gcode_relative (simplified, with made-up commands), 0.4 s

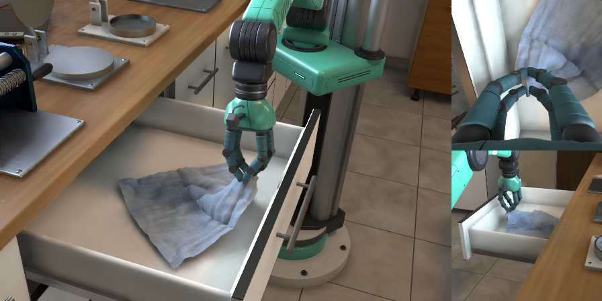R 602 441 835, 11 21 -97, 51 -85 -12, 0, tips 18 -4 148, 18 6 149, -18 9 148, -18 -7 148. Camera 1143 1090 1433, -50 -67 -55, -82 57 5

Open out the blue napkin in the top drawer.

G91 G1 X-13.2 Y-9.1 Z-5.5 A-1.5 B2.1 C0.1 S0.0
